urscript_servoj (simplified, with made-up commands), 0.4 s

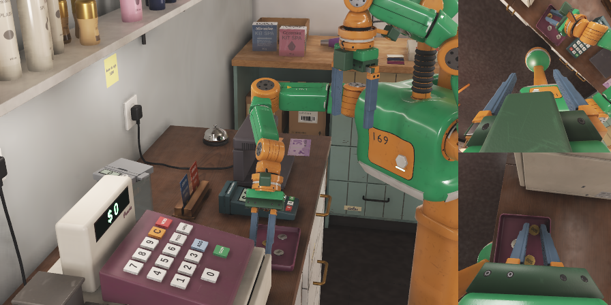R joints 95 44 -112 109 -110 39 30, 434 -60 19, 40 41 -82, 72 -69 0, 23. L joints 162 -1 -125 57 -15 111 -132, 278 29 331, 0 0 -100, 0 -100 0, 80. Torso joints 767. Camera 1032 835 728, -47 -79 -40, -86 52 -2
right: servoj([1.6577, 0.7623, -1.9531, 1.9100, -1.9257, 0.6860, 0.5220])
right: rq_move(182)
left: servoj([2.8272, -0.0181, -2.1901, 0.9979, -0.2615, 1.9315, -2.3049])
left: rq_move(0)
set_torso([0.767])

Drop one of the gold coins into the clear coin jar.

right: servoj([1.6815, 0.7713, -1.9247, 1.9687, -1.9924, 0.7665, 0.6877])
right: rq_move(191)
left: servoj([2.8304, -0.0171, -2.1890, 1.0010, -0.2602, 1.9311, -2.3031])
